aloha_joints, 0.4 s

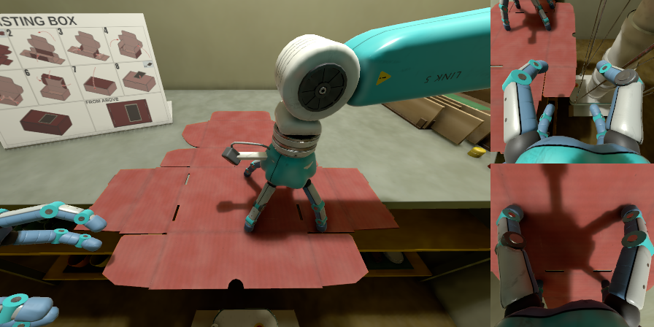R joints 64 29 -82 105 -116 81 -45, 345 -66 5, 0 1 -100, 71 -70 0, 126, tips 0 -84 116, 84 0 116, 0 85 116, -84 0 116. L joints 6 78 -50 130 -70 31 -123, 215 206 49, -1 -82 -57, -71 -40 58, 93, tips 0 53 124, 53 0 123, 0 -53 123, -53 0 123. Torso joints 471. Base. Head 0 43. Camera 158 0 269, 73 0 -68, 0 -100 0
[0.097, 1.369, -0.875, 2.277, -1.227, 0.541, -2.146, 0.74, 0.000, 0.053, 0.124, 0.053, 0.000, 0.123, 0.000, -0.053, 0.123, -0.053, 0.000, 0.123, 1.109, 0.498, -1.436, 1.838, -2.024, 1.410, -0.785, 1.00, 0.000, -0.084, 0.116, 0.084, 0.000, 0.116, 0.000, 0.085, 0.116, -0.084, 0.000, 0.116, 0.471, 0.000, 0.000, 0.000, -0.001, 0.750]

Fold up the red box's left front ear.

[0.161, 1.242, -0.977, 2.229, -1.413, 0.516, -2.006, 0.73, 0.000, 0.053, 0.124, 0.053, 0.000, 0.123, 0.000, -0.053, 0.123, -0.053, 0.000, 0.123, 1.092, 0.504, -1.444, 1.839, -2.039, 1.390, -0.785, 1.00, 0.000, -0.082, 0.118, 0.083, 0.000, 0.116, 0.000, 0.081, 0.119, -0.079, 0.000, 0.119, 0.470, 0.000, 0.000, 0.000, -0.001, 0.749]
